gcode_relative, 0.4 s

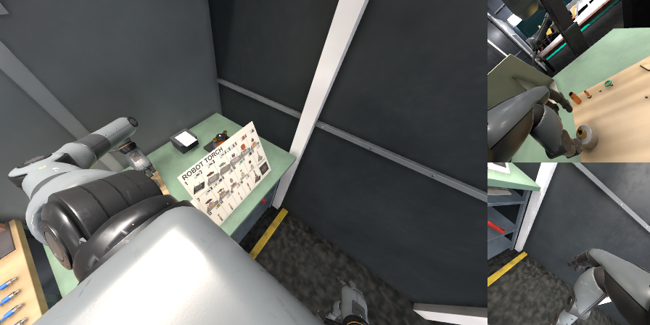R 291 -200 835, 1 1 -100, 100 0 1, 96, tips 17 -13 122, 29 106 123, 6 107 125, -18 107 121. L 140 662 913, -1 1 -100, -1 100 1, 34, tips 16 -12 123, 27 -81 124, 6 -44 75, -13 -41 66. Base. Head 40 52. Camera 107 49 1545, 48 40 -78, 64 -77 0

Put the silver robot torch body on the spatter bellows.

T2 G91 G1 X1.3 Y-0.1 Z-6.2 A0.0 B0.0 C0.0 S34.9
T2 M100 (thumb) 0.9 -0.4 0.0
